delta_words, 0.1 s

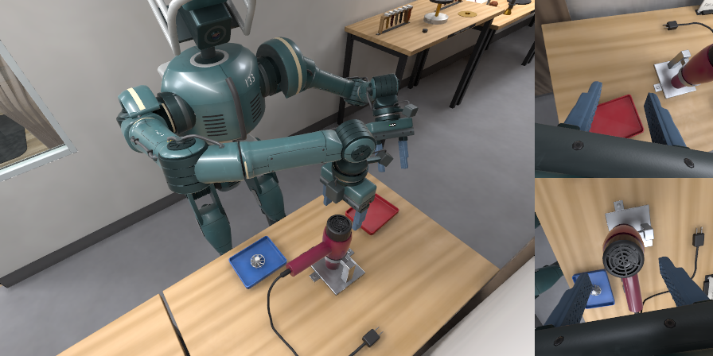R 131 560 420, 0 100 0, 59 0 -81, 80. L 294 577 577, 9 75 -66, -99 0 -14, 52. Base. Camera 812, -5 72 69, 100 7 0

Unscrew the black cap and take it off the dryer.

R down 13 near 1 cw 2 L right 0 B500500500
